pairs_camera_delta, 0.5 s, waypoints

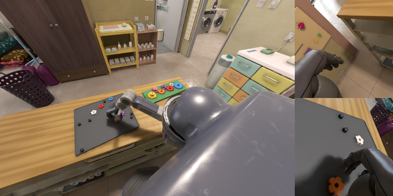R -210 132 659, 0 67 74, -98 -14 13, 48, tips 15 15 124, 23 78 125, 6 78 125, -10 40 66, -22 39 60. L -494 511 271, 0 67 74, 98 13 -12, 96, tips 15 12 123, 21 -106 124, 4 -106 125, -13 -107 122, -28 -104 102. Base. Head -50 48. Camera 1420, 0 -67 -74

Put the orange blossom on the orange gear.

R: position x=+0 y=+13 z=+15 rotation rx=-0.1 ry=+0.2 rz=+0.7 grip=-16 thumb thumb_x=+0 thumb_y=+7 thumb_z=+0 index index_x=+0 index_y=-10 index_z=+0 middle middle_x=+0 middle_y=-10 middle_z=+0 ring ring_x=+0 ring_y=+0 ring_z=-1 little little_x=+0 little_y=+1 little_z=-1 | L: position x=+0 y=-1 z=+0 rotation rx=+0.0 ry=+0.6 rz=+0.5 | base forward=+0 left=+0 turn_left=+0.0 | head pan=+0.4 tilt=+0.0
